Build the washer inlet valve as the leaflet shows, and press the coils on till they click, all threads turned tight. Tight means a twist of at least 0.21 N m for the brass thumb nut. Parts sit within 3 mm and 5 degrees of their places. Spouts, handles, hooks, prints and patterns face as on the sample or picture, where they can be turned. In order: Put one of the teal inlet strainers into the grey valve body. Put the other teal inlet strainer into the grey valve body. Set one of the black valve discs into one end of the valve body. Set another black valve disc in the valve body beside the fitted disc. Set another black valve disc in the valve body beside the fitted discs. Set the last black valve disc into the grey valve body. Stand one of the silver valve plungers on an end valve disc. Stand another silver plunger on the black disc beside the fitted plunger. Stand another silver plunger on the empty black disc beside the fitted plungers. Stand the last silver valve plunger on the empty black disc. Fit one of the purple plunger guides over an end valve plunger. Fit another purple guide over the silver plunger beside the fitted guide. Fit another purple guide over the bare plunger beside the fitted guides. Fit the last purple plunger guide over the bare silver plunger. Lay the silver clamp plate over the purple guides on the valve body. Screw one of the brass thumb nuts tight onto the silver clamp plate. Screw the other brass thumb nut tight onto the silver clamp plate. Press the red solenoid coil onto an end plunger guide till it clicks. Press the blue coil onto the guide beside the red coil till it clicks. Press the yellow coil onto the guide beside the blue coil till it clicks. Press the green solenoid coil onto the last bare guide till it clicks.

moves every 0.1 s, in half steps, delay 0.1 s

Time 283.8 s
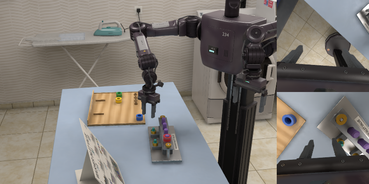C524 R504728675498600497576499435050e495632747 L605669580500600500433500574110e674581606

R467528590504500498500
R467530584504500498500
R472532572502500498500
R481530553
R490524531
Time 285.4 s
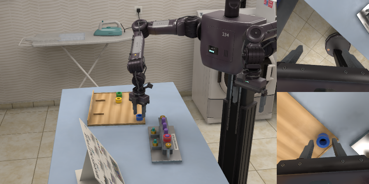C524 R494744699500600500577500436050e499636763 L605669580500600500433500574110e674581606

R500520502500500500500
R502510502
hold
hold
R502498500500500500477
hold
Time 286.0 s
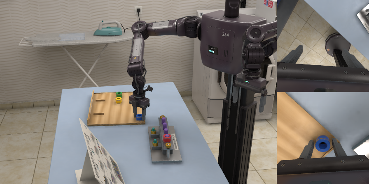C524 R494747699500600500577500436050e498637762 L605669580500600500433500574110e674581606

hold
hold
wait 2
R500496502
R502482500
R504464494
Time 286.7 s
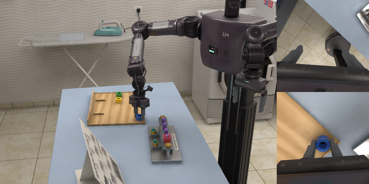C524 R494746699500600500577500436037e498637762 L605669580500600500433500574110e674581606

R516452473500498500500e493484480
R527446450e488484461
R536448432500496500500e485484441
R541452420500494500500
R543456416500494500500
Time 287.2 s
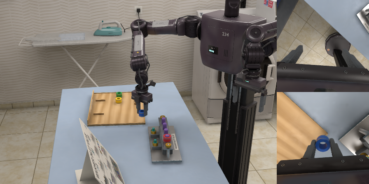C524 R500733687500600500578500438037e496632751 L605670580500600500433500574110e674581606

R543460414500494500500
R543464414500494500500
R545468415500496500500e506482402
R545470413500494500500e512470399
R543472412498494500500e520464401 Le496502500
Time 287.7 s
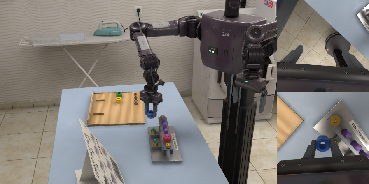C524 R512723662500600500581500442037e496628726 L605669580500600500433500574110e674580606

R543474412498494500500e528468405
R543476412e536480406
R543486418500496500500e541494410
R538496426e545488419
R527506448498498500500e536490442
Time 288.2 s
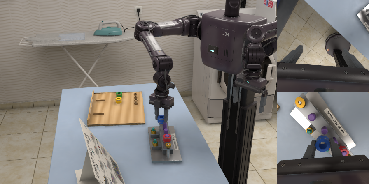C524 R524718638500600501584500446037e506622702 L606670580500600500433500574110e674581607

R514510469e524504463
R507510490
hold
hold
hold
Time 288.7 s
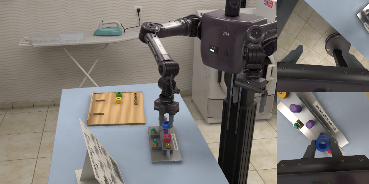C524 R527720631500600500584500446037e509623698 L605670580500600500433500574110e674580606

R500504504
R500510504
R500518506
R500522506
R500524504
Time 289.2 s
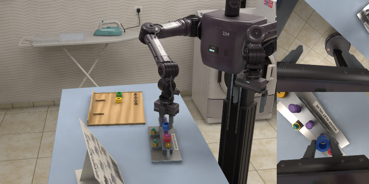C524 R527724632500600500584500446037e509625698 L605670580500600500432500574110e674580606

R500524504
R500524504
R500522504
R498520502
R498520502
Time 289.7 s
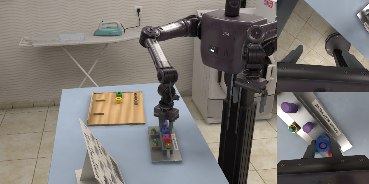C524 R527730631500600500584500446037e510629696 L605670580500600500433500574110e674580606

R496524500
R494532500
hold
R494532500
hold
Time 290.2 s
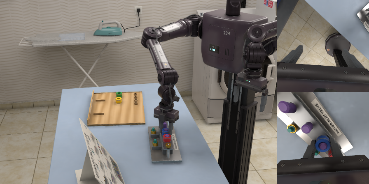C524 R527731631500600500584500446038e510630696 L606669581500600500433500574110e673580606

hold
R498518504
R498510504
R500502504
R502496506
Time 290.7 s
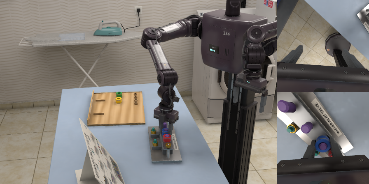C524 R527732631500600500584500446037e510630696 L605670580500600500433500574110e673580606

R502494506
hold
hold
R502494504500500500510
R502494504500500500508
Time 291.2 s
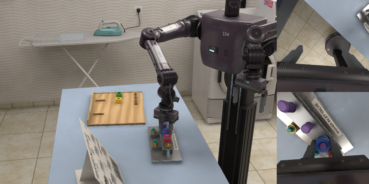C524 R527732631500600500584500446037e510630696 L605670580500600500432500574110e674580606

hold
hold
hold
R500498504
R500490502e504488496
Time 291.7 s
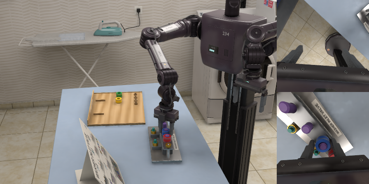C524 R527731632500600500584500446045e510629697 L606669580500600500433500574110e674580606

R500476502
R498464506
R495462516
R484466535500498500505
R470478560500494500500
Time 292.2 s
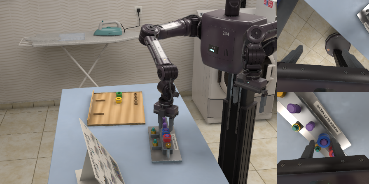C524 R526723633500600500584500446045e507624701 L606670580500600500433500574110e674580606

R459488582500490500500
R454496591500488500500e463484580
R452500593500486500500e469484582
R452502593500486500500e475490585
R452504593500486500500e481494587
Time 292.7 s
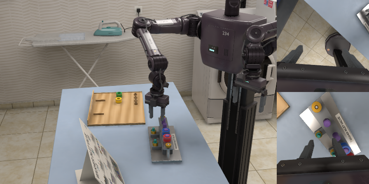C524 R514721656500600500590500456050e497620724 L605669580500600500433500574110e674580606

R454506593500486500500e487492587
R452506593502484500500
R452508593502484500500
R452508593500484500500
R452510593500484500500e509516591
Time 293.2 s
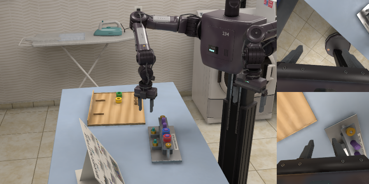C524 R500723681500600500595500469050e496619750 L605669580500600500433500574110e674580606

R452510593500484500500e515518585
R454512593500484500500e521516583
R454512591500484500500e525522580
R452512593502484502500
R452512593502484502500
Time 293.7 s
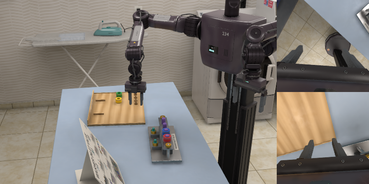C524 R487727707501600499599499484050e502624774 L605669580500600500433500574110e674580606

R454514591500484500500
R455514589500484500500
R454516591500484500500
R454516591500486502500
R454518591502488502500
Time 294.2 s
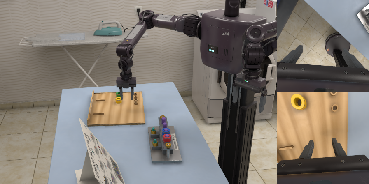C524 R474731732501600499600499499050e511627788 L605669580500600500433500574110e674580606

R457520586502488500500
R459522580500490500500
R468522566500492502500
R479520543
R491514521
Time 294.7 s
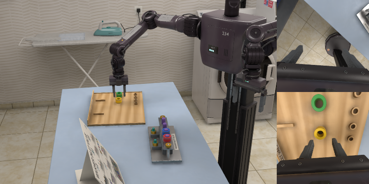C524 R463738753500600500600500509050e514629791 L605669580500600500433500574110e674580606

R498504508
hold
hold
hold
hold
hold
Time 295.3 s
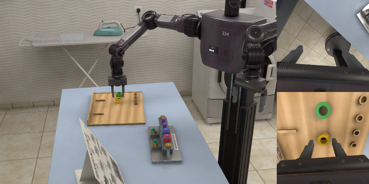C524 R461739755500600500600500509050e513629790 L605669580500600500433500574110e674580606

R504498496
hold
hold
hold
R504506500
R504514500
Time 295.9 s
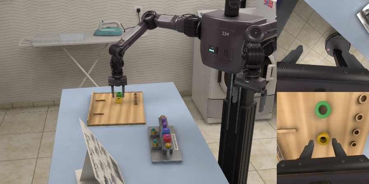C524 R462739755500600500600500509050e513629790 L605669580500600500433500574110e674580606

R502520502
R502524500
R504524500
R502520500
R502510500500500500500
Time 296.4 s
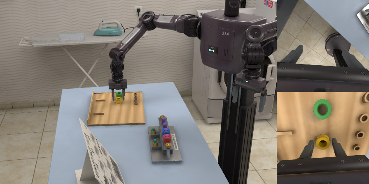C524 R462746755500600500600500509050e511630787 L605669580500600500433500574110e674580606

hold
hold
R504498500500500500477
hold
hold
R502498500
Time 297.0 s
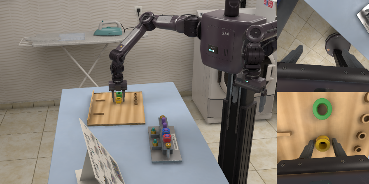C524 R462747755500600500600500509040e510630787 L605669580500600500433500574110e674580606

hold
hold
R502494500
R502482498
R506466492
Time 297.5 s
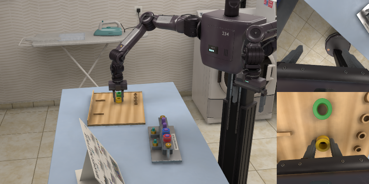C524 R462745755500600500600500509036e511630787 L605669580500600500433500574110e674580606

R520456471500494500500
R535456446500488500500
R546458427500486500500
R553464415500482500500
R553468411500478500500
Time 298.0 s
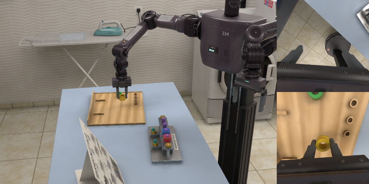C524 R471735739500600500598500520036e512628789 L605669580500600500433500574110e674580606

R553470411500478500500
R555472411500478500500
R555474413500476500500
R555476411500476498500
R555476411500474498500
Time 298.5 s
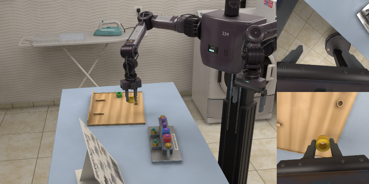C524 R486727714500600500591500541036e505627778 L605669580500600500433500574110e674580606

R556476409498474500500e464490430
R553478411498474500500e466490424
R553480411500474500500e471490414
R555482411500476500500e473492410
R555482411500476500500e480492407
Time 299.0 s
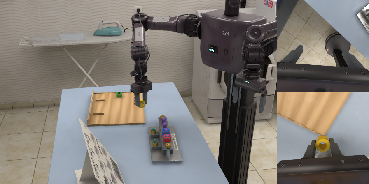C524 R500722689500600500578500562036e497625757 L605669580500600500433500574110e674580606

R555484411500476500500e486494405
R555484411498476500500e494494403
R555484411498476500500
R555488411500478500500
R555492411500480500500e518482393
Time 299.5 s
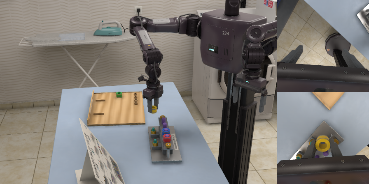C524 R515718664500600500562500578036e496624730 L605670580500600500433500574110e674579606

R551496415498484500500e526478399
R545500425498486500500e527494415
R535506446
R522512469
R509510488
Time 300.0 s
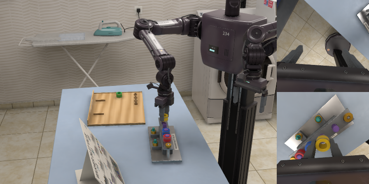C524 R526720645500600500554500584036e502622710 L606670580500600500432500574110e674580606

hold
hold
hold
hold
hold
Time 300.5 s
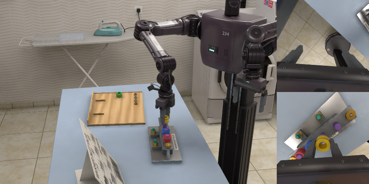C524 R526720645500600500554500584036e502623709 L605670580500600500433500574110e674580606

R498498504
R498498506
hold
hold
hold
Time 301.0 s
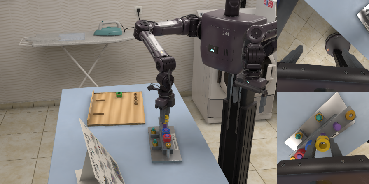C524 R526720645500600500554500584036e502623710 L605670580500600500433500574110e674580606

hold
R500506504
R500512504
R502518504
R502522504
R500524504
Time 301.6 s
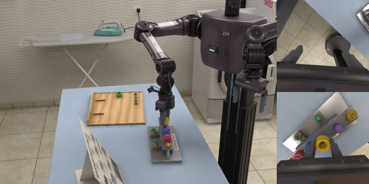C524 R526724646500600500554500584037e502625709 L605670580500600500433500574110e674580606

R500524502
R500524502
R500524504
R498522502
R498520502
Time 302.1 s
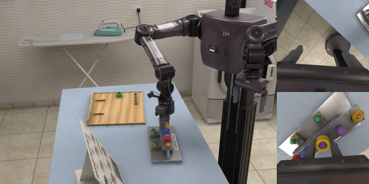C524 R526731645500600500554500584036e503629708 L606669580500600500433500574110e674580606

R496526502
R494532500
R494534500500500500500
hold
hold
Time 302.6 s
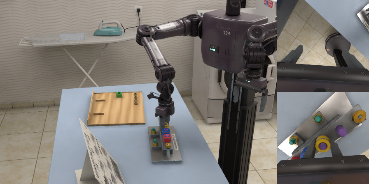C524 R526732645500600500553500585037e503630707 L606669581500600500433500574110e673580606

hold
R496518502
R498510504
R500504504
R500498504
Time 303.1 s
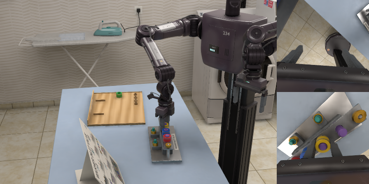C524 R526732645501600500554500584036e503630708 L605670580500600500433500574110e673580606

R500496504
hold
hold
hold
R500496504500500500510
R500496504500500500509
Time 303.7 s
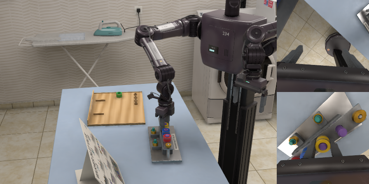C524 R526732645501600500554500584036e503629708 L605670580500600500432500574110e674580606

hold
hold
R502496502
R502482502e500486494
R500466504
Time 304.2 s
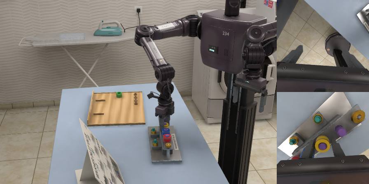C524 R526730646500600500554500584045e503628708 L605670580500600500433500574110e674580606

R495460512
R490462525500500500505
R477474553
R463486576
R454494591
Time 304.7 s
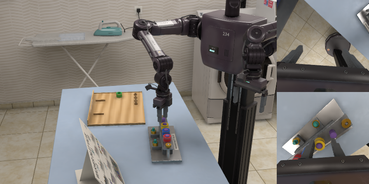C524 R521722656500600500554500584045e498623720 L606670580500600500433500574110e674580606

R452498597e480490593
R454502599e488490593
R454504597e494492598
R454506597
R454506597
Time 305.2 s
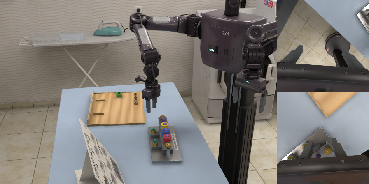C524 R508722682500600500554500584050e495621748 L605669580500600500433500574110e674579606

R454508597
R452508597
R452508597
R454510597
R454510595
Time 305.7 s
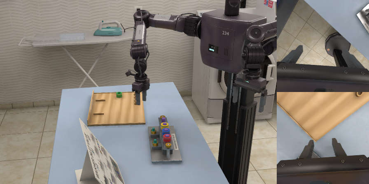C524 R495725709501600500554500584050e503624775 L605669580500600500433500574110e674579606

R454510593
R454512595
R454512597
R454512595
R454514595
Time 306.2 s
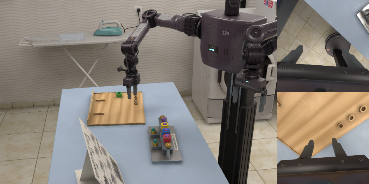C524 R481728736501600500554500584050e516627793 L605669580500600500433500574110e674579606

R456516594
R456516594e525508522
R454516593e519510515
R454518591
R459520588
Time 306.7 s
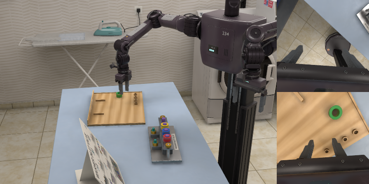C524 R468734761501600499554500584050e522630799 L605669580500600500433500574110e674580606

R463522582
R472522558
R484518533
R495510516
R502500504
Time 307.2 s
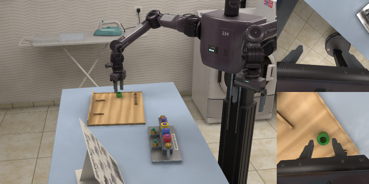C524 R461739776501600500554500584050e520629797 L605669580500600500433500574110e674580606

hold
hold
hold
hold
R504498498
R504498496
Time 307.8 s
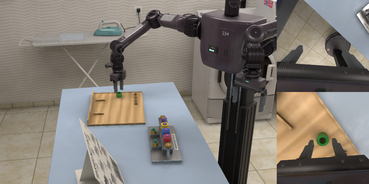C524 R461739775501600500554500584050e520629797 L605669580500600500433500574110e674580606

hold
hold
hold
R504506500
R504514500
R504520500
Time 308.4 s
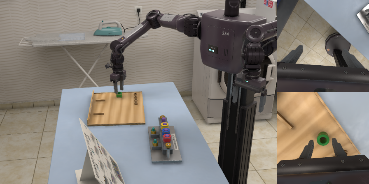C524 R462740775501600500554500584050e519629796 L605669580500600500433500574110e674580606

R502524500
R502524500
R504520500
hold
R502500500
